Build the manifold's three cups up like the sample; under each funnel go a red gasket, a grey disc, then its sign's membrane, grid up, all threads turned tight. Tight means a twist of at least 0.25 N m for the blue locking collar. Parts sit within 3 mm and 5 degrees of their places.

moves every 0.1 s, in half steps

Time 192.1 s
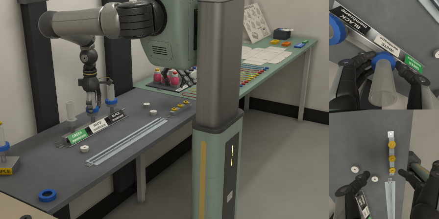C522 R509665751502600498583498445066t500457645i523603629m500541646r477602629e571559768 L417671694500600500485500401052t500534644i523473645m500464647r477471645e400568630

L501498501500602500500m500518497r500509499e505468514
L501496501499604499500
L503498500500604500500t500478494
L503498500500604500500e508472517
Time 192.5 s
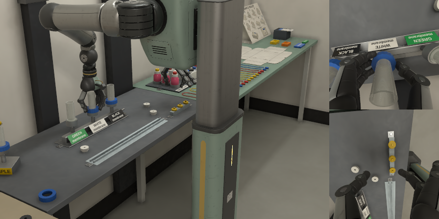C522 R509665751502600498583497445066t500457645i523603629m500541646r477602629e571559768 L417671694500600500420500440051t500534645i523474646m500465647r477472646e400562633

L503496500500606500500
L503498500500606500500e511464520
L506498500500604500500
L504496499500604500500
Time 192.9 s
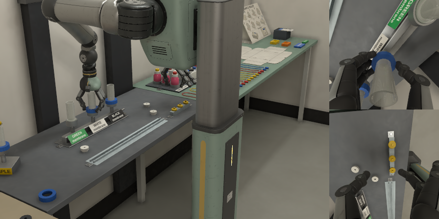C522 R509665751502600498583497445066t500457645i523603629m500541646r477602629e571559768 L417672694500600500401500515051t500534645i523474646m500465647r477472646e403555637

L504496499500606500500e511478514
L504496499500606500500e507488510
Re497502500 L506496497500604500500e503500503
L506498497500604500500e503500503
